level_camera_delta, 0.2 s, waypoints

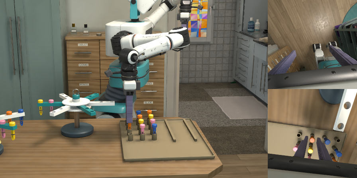R -21 542 1588, 0 100 0, -7 0 100, 33. L 289 328 2317, 0 100 0, -20 0 -98, 128. Base. Camera 620, 0 25 97, 100 0 0

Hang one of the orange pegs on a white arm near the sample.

R500505500500499500467 B500500500
